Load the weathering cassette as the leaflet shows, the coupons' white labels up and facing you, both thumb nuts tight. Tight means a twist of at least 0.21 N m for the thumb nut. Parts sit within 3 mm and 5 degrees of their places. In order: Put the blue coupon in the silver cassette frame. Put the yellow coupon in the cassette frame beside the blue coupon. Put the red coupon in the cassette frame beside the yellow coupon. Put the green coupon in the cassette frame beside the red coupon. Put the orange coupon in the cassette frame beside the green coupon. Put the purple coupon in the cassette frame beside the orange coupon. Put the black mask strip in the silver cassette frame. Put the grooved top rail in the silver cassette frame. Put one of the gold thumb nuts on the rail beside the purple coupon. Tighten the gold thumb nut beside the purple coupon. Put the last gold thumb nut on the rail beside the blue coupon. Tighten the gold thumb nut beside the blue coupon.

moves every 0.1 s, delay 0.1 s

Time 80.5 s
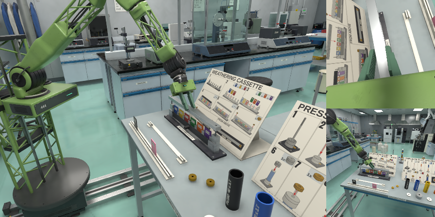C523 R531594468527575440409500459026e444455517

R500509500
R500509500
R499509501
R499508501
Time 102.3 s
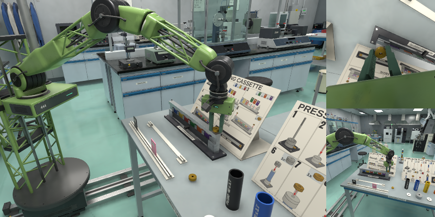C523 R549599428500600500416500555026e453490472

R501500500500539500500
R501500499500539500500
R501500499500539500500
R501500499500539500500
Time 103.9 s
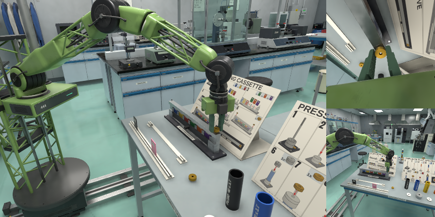C523 R549600428500600500599500516026e453490472

R501500498499539500500
R500500498500539500500
R500500498500539499500
R500500498499539500500
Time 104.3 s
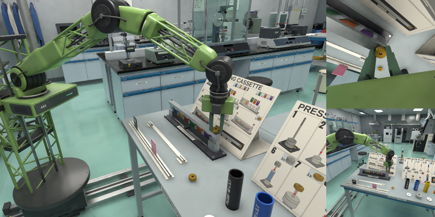C523 R549600428500600500590500457026e453490472

R500500498499539500500
R500500499500539500500
R500500498500539500500
R500500498499538500500
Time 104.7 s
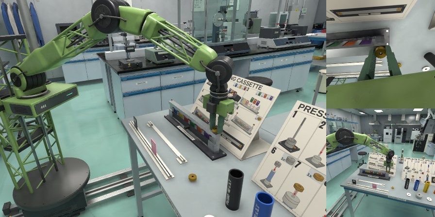C523 R550600428500600500550500413026e453490472

R500500499499539500500
R500500499500536500500
R500500499500531500500
R499500499499522500500
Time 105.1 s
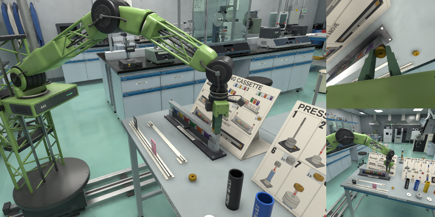C523 R550600428500600500496500400026e453490472

R500500499499510500500
hold
R500500499500500500500
hold
hold
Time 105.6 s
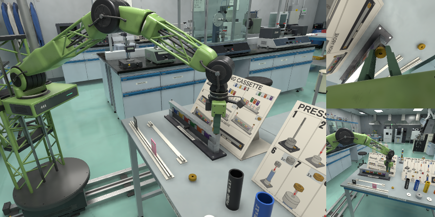C523 R550600428500600500481500402026e453490472

R500500499500488500510
R500500499499475500500
R500500499499467500500
R500500501500463500500
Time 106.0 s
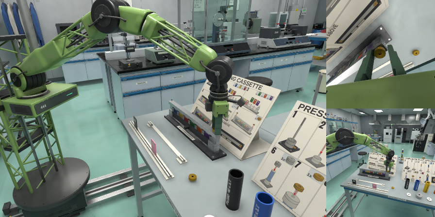C523 R550600428500600499506499400037e453490472

R500500500500461500500
R500500500500461500500
R500500500500461500500
R500500500500461500500
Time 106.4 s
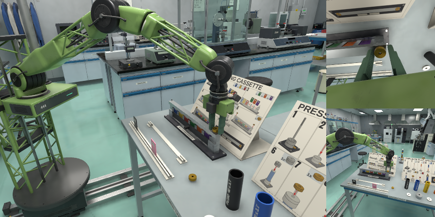C523 R550600428500600499561499421036e453490472

R500500500500462500500
R500500500500462500500
R500500500500461500500
R500500500500461501500
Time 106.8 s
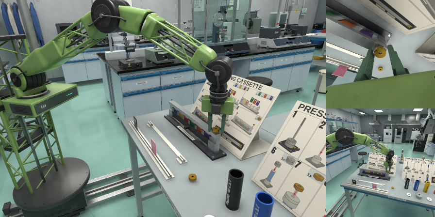C523 R550600428501600500595499469036e453490472

R500500500500461501500
R500500500500461500500
R499500500500461500500
R500500500500461500500
